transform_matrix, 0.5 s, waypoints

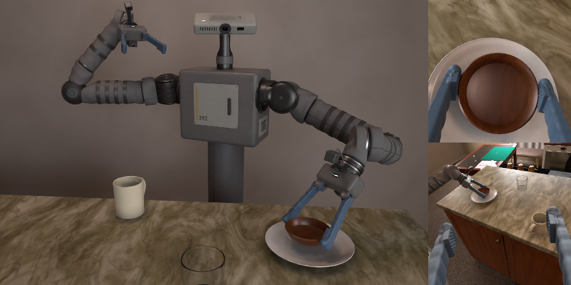R 252 -197 1385, 55 75 -36, 82 -58 3, 124. L 545 430 1000, 57 -39 -72, -56 -83 0, 104. Camera 1298 544 1428, -87 -40 -29, -42 91 0
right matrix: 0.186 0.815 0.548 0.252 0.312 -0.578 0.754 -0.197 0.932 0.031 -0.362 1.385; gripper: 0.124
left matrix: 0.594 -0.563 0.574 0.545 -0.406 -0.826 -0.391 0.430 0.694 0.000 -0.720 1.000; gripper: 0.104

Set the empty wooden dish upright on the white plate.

left matrix: 0.594 -0.563 0.575 0.544 -0.407 -0.826 -0.389 0.433 0.694 -0.004 -0.720 0.982; gripper: 0.094
